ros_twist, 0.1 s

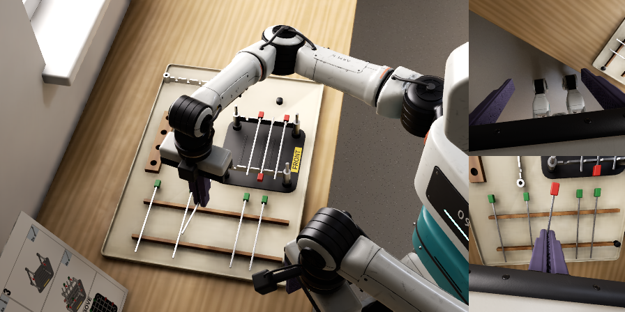R 469 -368 99, 0 0 -100, -65 76 0, 3. L 441 24 263, 0 0 -100, 0 -100 0, 128. Camera 704 362 1260, -24 -55 -80, -90 44 -4

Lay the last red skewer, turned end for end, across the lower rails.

right_twist: {linear: {x: -0.082, y: -0.061, z: 0.027}, angular: {x: 0.00, y: 0.00, z: -1.50}}
right_gripper: {position: 0.000}
left_twist: {linear: {x: 0.000, y: 0.000, z: 0.000}, angular: {x: 0.00, y: 0.00, z: 0.00}}
left_gripper: {position: 0.128}
